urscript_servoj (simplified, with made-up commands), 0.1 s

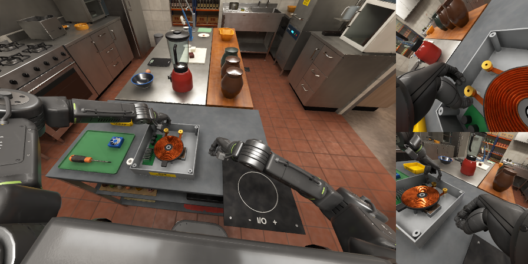R joints 32 40 -56 135 28 -74 73, 398 -22 152, -6 43 -90, 99 16 1, 0, tips 13 36 102, 20 42 105, 4 41 105, -8 35 51, -18 34 46. L joints 95 50 -127 97 55 -29 53, 563 228 87, -2 1 -100, -94 34 2, 36, tips 13 -15 104, 20 -63 105, 5 -63 105, -8 -34 56, -18 -33 50. Torso joints 820. Base. Head 6 52. Camera 128 9 624, 62 6 -78, 10 -99 0
right: servoj([0.5645, 0.6960, -0.9718, 2.3597, 0.4858, -1.2896, 1.2797])
right: rq_move(255)
right: set_thumb([0.013, 0.036, 0.102])
right: set_index([0.020, 0.042, 0.105])
right: set_middle([0.004, 0.041, 0.105])
right: set_ring([-0.008, 0.035, 0.051])
right: set_little([-0.018, 0.034, 0.046])
left: servoj([1.6666, 0.8642, -2.2098, 1.7002, 0.9663, -0.5067, 0.9248])
left: rq_move(140)
left: set_thumb([0.013, -0.015, 0.104])
left: set_index([0.020, -0.063, 0.105])
left: set_middle([0.005, -0.063, 0.105])
left: set_ring([-0.008, -0.034, 0.056])
left: set_little([-0.018, -0.033, 0.050])
set_torso([0.820])
set_base([0.000, 0.000, 0.0000])
set_head([0.1003, 0.8988])

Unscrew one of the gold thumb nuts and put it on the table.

right: servoj([0.5669, 0.6964, -0.9748, 2.3594, 0.4851, -1.2893, 1.2819])
right: set_thumb([0.014, 0.037, 0.102])
right: set_index([0.020, 0.040, 0.104])
right: set_middle([0.004, 0.040, 0.104])
left: servoj([1.6949, 0.8529, -2.2658, 1.5898, 1.6149, -0.3281, 0.0493])
left: rq_move(139)
left: set_thumb([0.013, -0.014, 0.104])
left: set_middle([0.005, -0.064, 0.105])
left: set_little([-0.017, -0.033, 0.049])
set_base([0.000, 0.000, -0.0002])
